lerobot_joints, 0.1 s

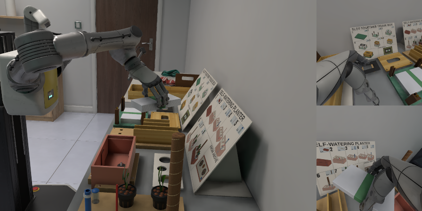R joints 99 84 -79 111 -110 83 -71, 617 -322 248, 31 20 -93, 60 -80 3, 80, tips 9 -9 131, 24 89 136, 7 86 137, -10 84 132. L joints 56 102 -60 108 -57 37 -165, 548 338 184, -4 -50 -87, -100 7 0, 104, tips 9 10 133, 25 -112 135, 7 -113 135, -11 -113 131. Torso joints 571. Base. Camera 536 -1301 539, 8 95 -30, 100 -7 5
{"right_j1.pos": 99.4, "right_j2.pos": 84.1, "right_j3.pos": -78.9, "right_j4.pos": 111.2, "right_j5.pos": -109.9, "right_j6.pos": 83.4, "right_j7.pos": -70.6, "right_grip.pos": 78, "right_thumb_x.pos": 9.0, "right_thumb_y.pos": -9.4, "right_thumb_z.pos": 131.2, "right_index_x.pos": 24.3, "right_index_y.pos": 88.9, "right_index_z.pos": 135.8, "right_middle_x.pos": 6.9, "right_middle_y.pos": 85.5, "right_middle_z.pos": 136.8, "right_ring_x.pos": -10.5, "right_ring_y.pos": 84.5, "right_ring_z.pos": 131.8, "left_j1.pos": 55.7, "left_j2.pos": 102.4, "left_j3.pos": -60.2, "left_j4.pos": 108.1, "left_j5.pos": -57.2, "left_j6.pos": 37.2, "left_j7.pos": -165.1, "left_grip.pos": 100, "left_thumb_x.pos": 8.8, "left_thumb_y.pos": 10.0, "left_thumb_z.pos": 133.1, "left_index_x.pos": 24.9, "left_index_y.pos": -112.4, "left_index_z.pos": 134.9, "left_middle_x.pos": 6.5, "left_middle_y.pos": -112.6, "left_middle_z.pos": 135.3, "left_ring_x.pos": -11.3, "left_ring_y.pos": -113.2, "left_ring_z.pos": 131.3, "t1.pos": 570.6, "forward.pos": 0.0, "left.pos": 0.0, "turn_left.pos": 0.0}

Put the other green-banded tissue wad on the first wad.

{"right_j1.pos": 98.6, "right_j2.pos": 81.8, "right_j3.pos": -77.7, "right_j4.pos": 115.2, "right_j5.pos": -109.0, "right_j6.pos": 79.5, "right_j7.pos": -72.5, "right_grip.pos": 64, "right_thumb_x.pos": 2.0, "right_thumb_y.pos": -0.5, "right_thumb_z.pos": 131.2, "right_index_x.pos": 24.2, "right_index_y.pos": 86.1, "right_index_z.pos": 135.6, "right_middle_x.pos": 6.3, "right_middle_y.pos": 70.1, "right_middle_z.pos": 133.3, "right_ring_x.pos": -10.1, "right_ring_y.pos": 83.2, "right_ring_z.pos": 131.7, "left_j1.pos": 55.8, "left_j2.pos": 102.5, "left_j3.pos": -60.2, "left_j4.pos": 108.1, "left_j5.pos": -57.1, "left_j6.pos": 37.2, "left_j7.pos": -165.0, "left_grip.pos": 100, "left_thumb_x.pos": 8.8, "left_thumb_y.pos": 9.9, "left_thumb_z.pos": 133.1, "left_index_x.pos": 24.9, "left_index_y.pos": -112.5, "left_index_z.pos": 134.8, "left_middle_x.pos": 6.5, "left_middle_y.pos": -112.6, "left_middle_z.pos": 135.3, "left_ring_x.pos": -11.3, "left_ring_y.pos": -113.3, "left_ring_z.pos": 131.3, "t1.pos": 570.1, "forward.pos": 0.0, "left.pos": 0.0, "turn_left.pos": 0.0}
